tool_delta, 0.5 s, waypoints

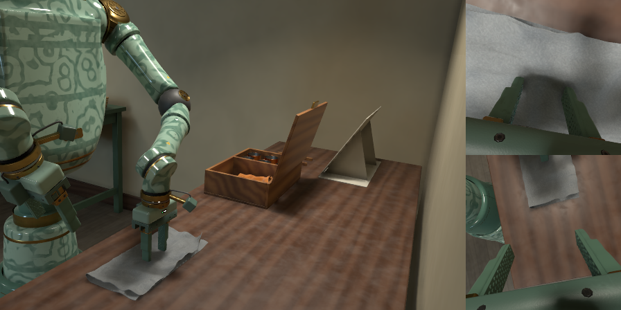R -292 318 643, 18 90 40, 89 2 -45, 78. L -154 493 853, -1 100 -1, -45 -2 -89, 49. Base. Camera 516, 2 28 96, 100 -7 0

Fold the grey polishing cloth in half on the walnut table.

R500500500 L500499508500500500500 B500500500
